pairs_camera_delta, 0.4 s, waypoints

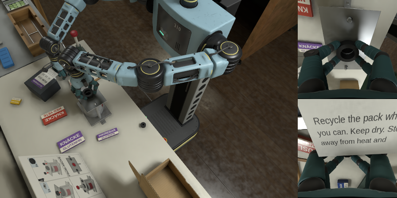R -466 -137 1192, -3 51 86, -78 -55 30, 16, tips 19 -16 131, 19 17 131, -19 16 131, -19 -16 131. L -275 -30 970, 5 54 84, 77 -56 32, 28, tips 19 22 131, 19 -22 131, -19 -23 130, -19 24 131. Base. Camera 1839, 3 -51 -86

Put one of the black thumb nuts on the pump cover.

R: position x=+0 y=+0 z=+0 grip=-14 thumb thumb_x=+0 thumb_y=+7 thumb_z=+0 index index_x=+0 index_y=-7 index_z=+0 middle middle_x=+0 middle_y=-6 middle_z=+0 ring ring_x=+0 ring_y=+9 ring_z=+0 | L: position x=+0 y=+0 z=+1 grip=+21 thumb thumb_x=-1 thumb_y=+11 thumb_z=+0 index index_x=+0 index_y=-12 index_z=+0 middle middle_x=+0 middle_y=-11 middle_z=+0 ring ring_x=+0 ring_y=+11 ring_z=+0
